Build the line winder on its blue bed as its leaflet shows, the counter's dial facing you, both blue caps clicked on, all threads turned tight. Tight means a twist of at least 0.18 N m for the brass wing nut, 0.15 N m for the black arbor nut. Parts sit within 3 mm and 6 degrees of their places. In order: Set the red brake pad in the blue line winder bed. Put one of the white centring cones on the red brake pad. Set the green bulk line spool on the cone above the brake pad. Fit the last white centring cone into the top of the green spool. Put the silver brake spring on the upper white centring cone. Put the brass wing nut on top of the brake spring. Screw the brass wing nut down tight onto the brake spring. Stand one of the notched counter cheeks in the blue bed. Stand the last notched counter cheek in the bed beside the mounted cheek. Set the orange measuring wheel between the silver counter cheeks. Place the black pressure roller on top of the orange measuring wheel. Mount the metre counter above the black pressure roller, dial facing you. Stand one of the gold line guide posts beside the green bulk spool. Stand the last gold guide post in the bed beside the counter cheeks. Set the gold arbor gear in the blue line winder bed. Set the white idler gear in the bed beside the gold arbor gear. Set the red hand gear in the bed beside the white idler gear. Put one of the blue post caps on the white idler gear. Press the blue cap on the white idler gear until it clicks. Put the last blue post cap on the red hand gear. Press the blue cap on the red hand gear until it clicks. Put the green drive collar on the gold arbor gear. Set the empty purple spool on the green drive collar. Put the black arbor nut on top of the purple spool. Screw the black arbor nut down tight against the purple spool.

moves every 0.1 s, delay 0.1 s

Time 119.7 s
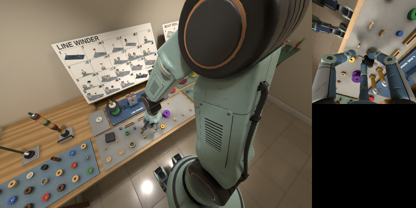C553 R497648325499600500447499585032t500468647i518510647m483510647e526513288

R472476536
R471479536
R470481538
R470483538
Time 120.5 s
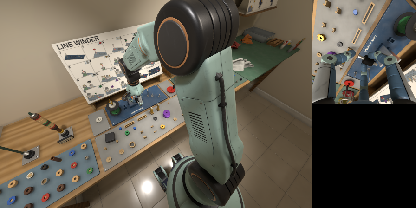C553 R474632355499600500447500585032t500468647i518510647m483510647e518520299

R472499536
R477506530
R486512518
R494514507
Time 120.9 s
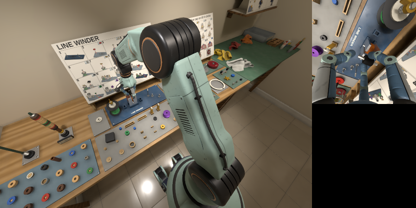C553 R461632371500600499447500585032t500468647i518510647m483510647e510530309

R499509501
R500503500
hold
hold
R500500499
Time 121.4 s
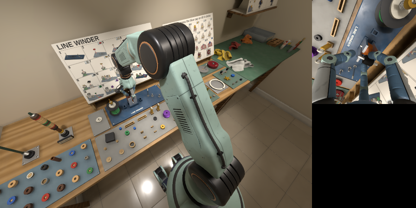C553 R460635372499600500447500585032t500468647i518510647m483510647e508533311

R500502499500502500500
R499503499
R500504500
R500505500
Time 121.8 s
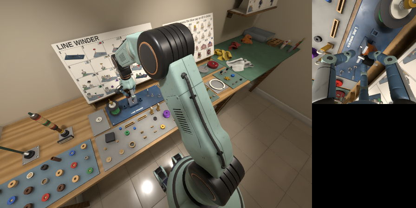C553 R460636372499600500448500586032t500468647i518510647m483510647e508533311

R500505500
R500505500
R500505500
R500505500
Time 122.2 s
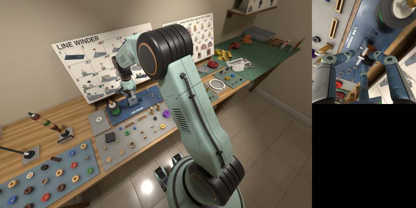C553 R460638372499600500448500586032t500468647i518510647m483510647e507533312

R500505500
R500505500
R500505500
R500505500
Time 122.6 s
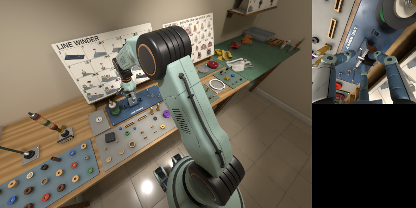C553 R460640372499600500448500586032t500468647i517510647m483510647e507534312

R500504500
R500504500
R500505500
R500505500
